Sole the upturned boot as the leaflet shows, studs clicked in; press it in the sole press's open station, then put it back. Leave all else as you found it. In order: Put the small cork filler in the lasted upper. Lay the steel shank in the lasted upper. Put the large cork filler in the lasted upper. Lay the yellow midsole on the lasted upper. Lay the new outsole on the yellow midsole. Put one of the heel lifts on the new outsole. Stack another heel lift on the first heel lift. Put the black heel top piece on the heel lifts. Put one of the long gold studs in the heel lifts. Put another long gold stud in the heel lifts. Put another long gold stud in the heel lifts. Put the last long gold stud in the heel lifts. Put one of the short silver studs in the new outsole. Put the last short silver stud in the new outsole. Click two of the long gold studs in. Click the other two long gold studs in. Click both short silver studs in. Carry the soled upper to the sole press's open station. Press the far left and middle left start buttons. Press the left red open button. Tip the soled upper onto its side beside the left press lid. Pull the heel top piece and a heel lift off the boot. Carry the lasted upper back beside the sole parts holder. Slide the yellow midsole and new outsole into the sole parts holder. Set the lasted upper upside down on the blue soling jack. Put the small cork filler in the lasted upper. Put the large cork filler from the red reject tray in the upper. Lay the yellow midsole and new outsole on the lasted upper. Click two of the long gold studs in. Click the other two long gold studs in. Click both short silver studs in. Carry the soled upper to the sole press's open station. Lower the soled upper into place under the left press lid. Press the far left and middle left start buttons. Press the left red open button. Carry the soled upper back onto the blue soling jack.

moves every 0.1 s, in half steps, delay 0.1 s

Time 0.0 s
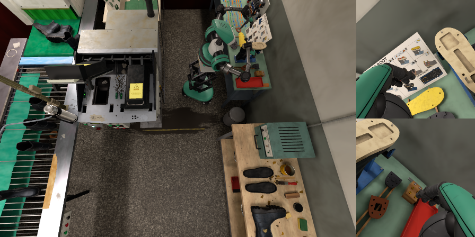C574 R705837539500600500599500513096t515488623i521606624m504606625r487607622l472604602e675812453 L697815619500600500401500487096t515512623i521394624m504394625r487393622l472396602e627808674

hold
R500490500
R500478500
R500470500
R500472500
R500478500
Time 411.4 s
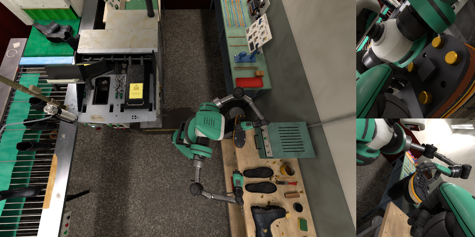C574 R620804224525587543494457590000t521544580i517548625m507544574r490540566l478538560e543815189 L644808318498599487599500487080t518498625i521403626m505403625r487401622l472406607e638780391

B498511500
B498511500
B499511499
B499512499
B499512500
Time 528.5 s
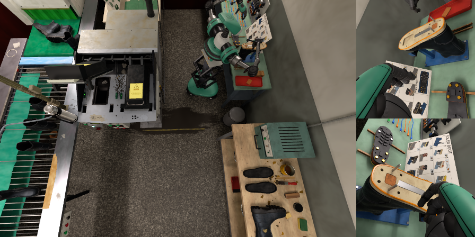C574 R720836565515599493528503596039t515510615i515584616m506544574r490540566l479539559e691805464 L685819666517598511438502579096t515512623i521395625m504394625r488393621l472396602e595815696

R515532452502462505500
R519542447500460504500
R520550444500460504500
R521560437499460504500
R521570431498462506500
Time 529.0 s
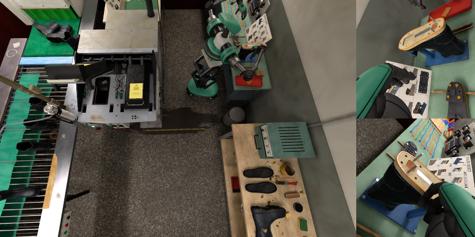C574 R725845553513599500494501600039t515510615i515584616m506544574r490540566l479539559e683814457 L685819666517598511438502579096t515512623i521395625m504394625r488393621l472396602e595815696

R524574428498462506500
R525578426499460504500
R525578426497460503500
R524578428497462503500
R524578428497462503500
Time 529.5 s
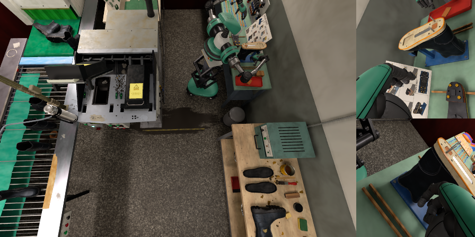C574 R731864535508600502461502592039t515510615i515584616m506544574r490540566l479539559e680818455 L685819666517598511438502579096t515512623i521395625m504394625r488393621l472396602e595815696

R524578428496460505500
R525578426496460505500
R525578426499460504500e534496518
R525578426499462504500
R524574428497462503500
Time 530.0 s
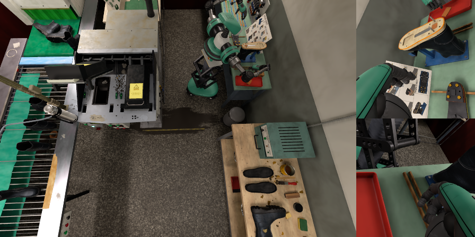C574 R737885516503600502432501573039t515510615i515584616m506544574r490540566l479539559e685819458 L685819666517598511438502579096t515512623i521395625m504394625r488393621l472396602e595815696

R517576440497468503500
R516570455497474501500
R509562471497484501500
R506552485
R501532496498498499500
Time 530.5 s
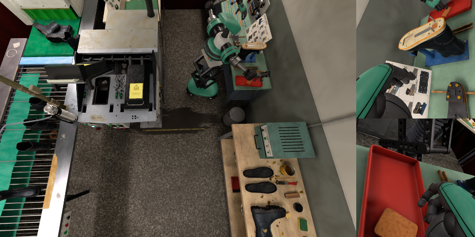C574 R742903502500600501416500554039t515510615i515584616m506544574r490540566l479539559e695821465 L685819666517598511438502579096t515512623i521395625m504394625r488393621l472396602e595815696

hold
hold
R500498500
hold
hold
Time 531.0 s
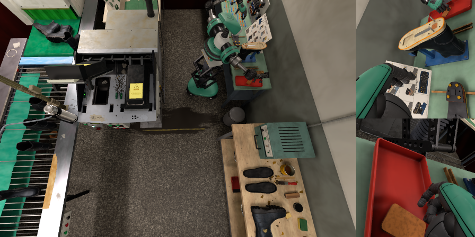C574 R743907502500600500415500553039t515510615i515584616m506544574r490540566l479539559e696822467 L685819666517598511438502579096t515512623i521395625m504394625r488393621l472396602e595815696

R503512499
R506524500502498501500
R504530500
R503526499t500503496i500497496
R500516500t501509492i501492492
R500508500t502512493i502489493
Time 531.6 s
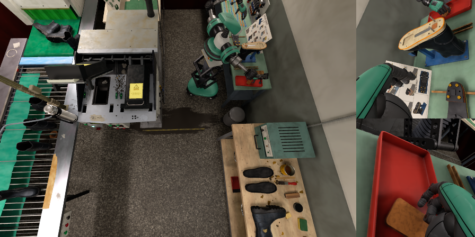C574 R743913502500600501415499552038t515510614i515583615m506544574r490540566l479539559e698824469 L685819666517598511438502579096t515512623i521395625m504394625r488393621l472396602e595815696

R500506500t502511496i502490496
R498506499t501502499i500502500
R498506499t500501500i499500500m500500499r500500499l500500499
Rt500502500i500499500m500500497r500500497l500500497
R501506498t500503499i501496498
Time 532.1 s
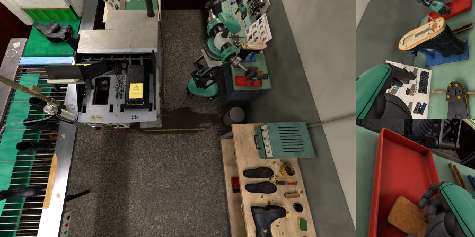C574 R743914502500600501415500552028t516518607i516577608m506544574r490540566l479539559e698825469 L685819666517598511438502579096t515512623i521395625m504394625r488393621l472396602e595815696

Rm500500497r500500497
Rm500500497r500500497l501501498
Rm500500497l501501498
hold
Rm500500497r500501498l500501498
R498502499
R498496499
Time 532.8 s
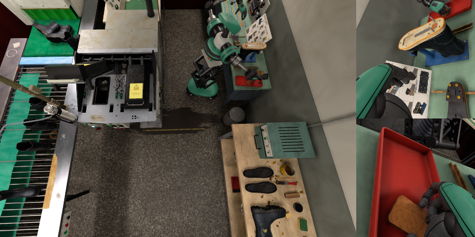C574 R744914502500600501415500552028t516518606i516577607m506544567r490540560l479541554e699825470 L685819666517598511438502579096t515512623i521395625m504394625r488393621l472396602e595815696

R498488499r499501499
R500482500t500504499i501495499
R500480500t500505499m500501499r500501498l500500499
R500480500e497488497
R500480500i500494499m500501498r500501498l500500498
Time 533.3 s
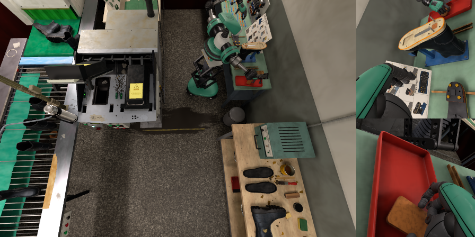C574 R743911502500600501415500552028t516518607i517577607m506544566r490542558l478541553e698824468 L685819666517598511438502579096t515512623i521395625m504394625r488393621l472396602e595815696

R500480500
R500482500
R500486500
hold
hold
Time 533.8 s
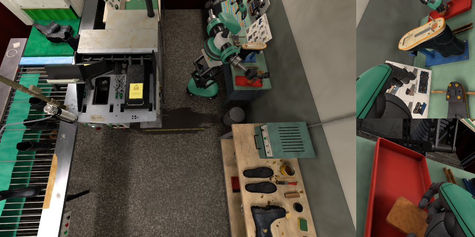C574 R743907502500600501415500552028t516518607i516577608m506545564r490542557l478541551e697822467 L685819666517598511438502579096t515512623i521395625m504394625r488393621l472396602e595814696

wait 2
R500486500
R499470502
R501452509500502500500
R502442518500506500500
R506436539500512500500
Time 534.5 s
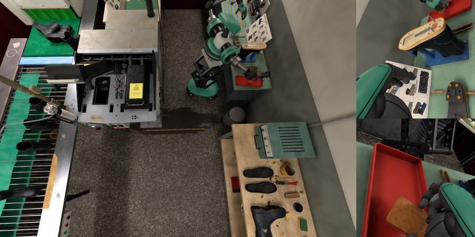C574 R743901502500600501415500553028t516518607i516577608m506545564r490542557l478541551e695821466 L685819666517598511438502579096t515512623i521395625m504394625r488393621l472396602e595814696

R509440558500518500500
R513442570500522500500
R513444570500522500500e510484508
R511444571500522500500e513480511
R511444569500524500500
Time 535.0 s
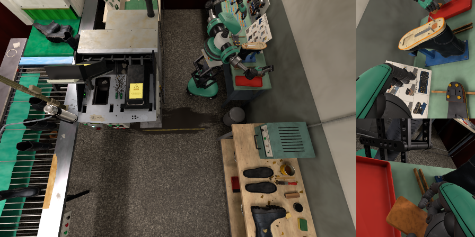C574 R746886516501600501424500565028t516518607i516577608m506545564r490542557l478541551e695818466 L685819666517598511438502579096t515512623i521395625m504394625r488393621l472396602e595814696

R512442572500524500500
R511446571500522500500
R511444569502522501500
R513444570502522501500
R513444570500524500500e519474523
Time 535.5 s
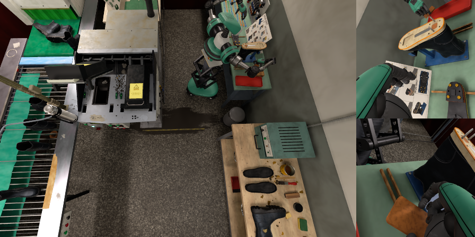C574 R748871534500600500439500579028t516518607i516577608m506545564r490542557l478541551e699814470 L685819666517598511438502579096t515512623i521395625m504394625r488393621l472396602e595814696

R512444572500524500500
R511444571501522498500
R512448572501522498500
R512450574501524498500
R513454576500524500500
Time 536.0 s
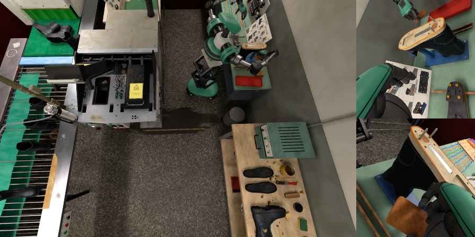C574 R751857553500600500456500590028t516518607i516577608m506545564r490542557l478541551e703808476 L685819666517598511438502579096t515512623i521395625m504394625r488393621l472396602e595814696

R514458579500524500500e521474540
R515464581502524501500t499505499m500500499r500501499l500501500e521472545
R514474585503524499500e520474547
R513484587501522498500
R515492588501522498500
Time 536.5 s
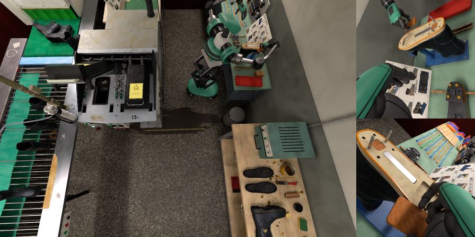C574 R754847574500600500477500597028t516518607i516577608m506545563r490543556l478542551e709801487 L685819666517598511438502579096t515512623i521395625m504394625r488393621l472396602e595815696

R514500585500522500500
R509514568500518500500
R508526546501512498500e509496532
R505522521501506498500e502498512
hold
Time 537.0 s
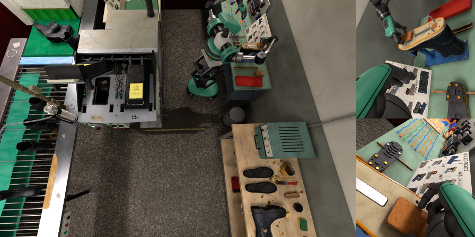C574 R757849593500600500493500600028t516518607i516577608m506545563r490543556l478542551e713799500 L685819666517598511438502579096t515512623i521395625m504394625r488393621l472396602e595815696

hold
R499502497
hold
hold
R500500500501500503500
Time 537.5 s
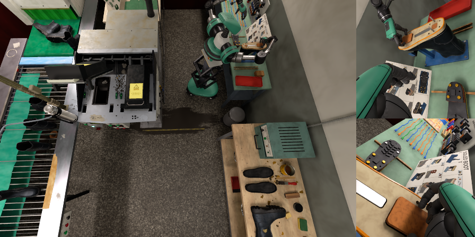C574 R757850593501600500494500600028t516518607i516577608m506545563r490543556l478542551e713799500 L685819666517598511438502579096t515512623i521395625m504394625r488393621l472396602e595814696

R501500498502498505500
R501500498503498508500
R503500499503498508500
R503502499503498508500
R501502498502498505500
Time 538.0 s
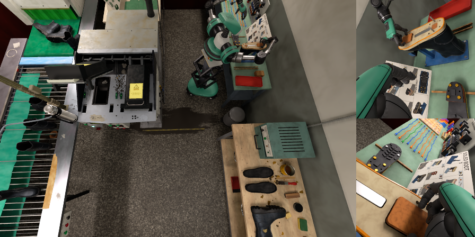C574 R757850593496600502493498600028t516518607i516577608m506545563r490543556l478542551e714801501 L685819666517598511438502579096t515512623i521395625m504394625r488393621l472396602e595814696

R501506498500498504500
R500510500
R500512500
R500512500t500503499i501496499
Rt500501500i500499500
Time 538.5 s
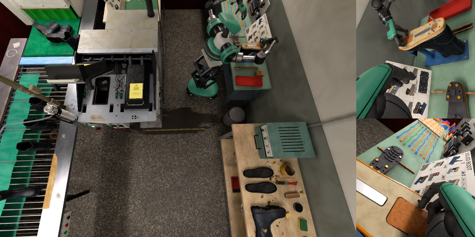C574 R757852593492600503491497600028t516518607i516577608m506545563r490543556l478542551e715802502 L685819666517598511438502579096t515512623i521395625m504394625r488393621l472396602e595814696

Rt500499500i500501500
Rt500498501i500501501
Rt499497501i499502502
Rt499496503i499503504
Rt499496503i499502502
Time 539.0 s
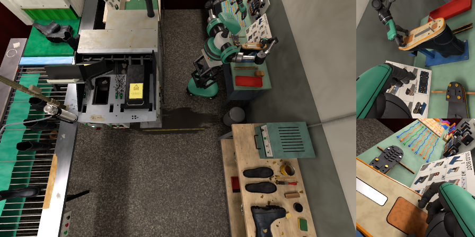C574 R757852593493600503491497600029t515518607i516579609m506545563r490543556l478542551e715802502 L685819666517598511438502579096t515512623i521395625m504394625r488393621l472396602e595814696

Rt499495503
hold
Rt499494502i499502501
R501510496
Rt499494502i499502501
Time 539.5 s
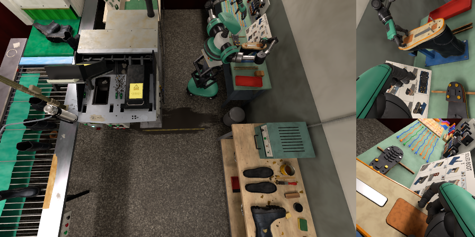C574 R757852594493600503491497600031t515516608i515580611m506545563r490543556l478542551e715802502 L684819666517598511438502579096t515512623i521395625m504394625r488393621l472396602e595814696

Ri500502500
Rt499494502
hold
hold
R501512496502500501500t499495502
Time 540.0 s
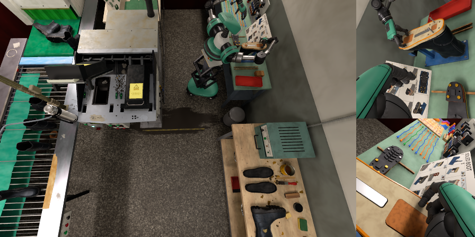C574 R757852594493600503491497600034t515514609i515582611m506545563r490543556l478542551e715802502 L684819666517598511438502579096t515512623i521395625m504394625r488393621l472396602e595814696

Ri500499500
hold
hold
hold
Rt499497502i500499500
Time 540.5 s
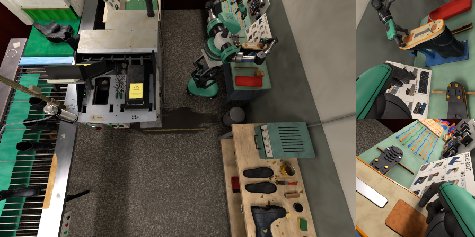C574 R757851593493600503491496600035t515513609i515581611m506545563r490543556l478542551e715802502 L684819666517598511438502579096t515512623i521395625m504394625r488393621l472396602e595814696

hold
hold
Rt499498502
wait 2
Rt499498502
Rt499498502
hold
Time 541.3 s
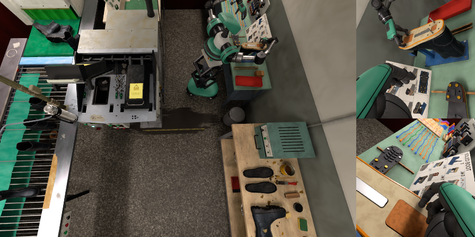C574 R757851593493600503492496600034t515513609i515581611m506545563r490543556l478542551e715802502 L684819666517598511438502579096t515512623i521395625m504394625r488393621l472396602e595814696

hold
hold
hold
hold
hold
Rt500497502
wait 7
Rt500497501
hold
R503498499 L509516499500492500500
R503480499t499497502 L519540501497482501500
R500462494 L529562503497474503500
R496454488503500499500t500501500m500499504r500498503l501498502 L535576503497468503500
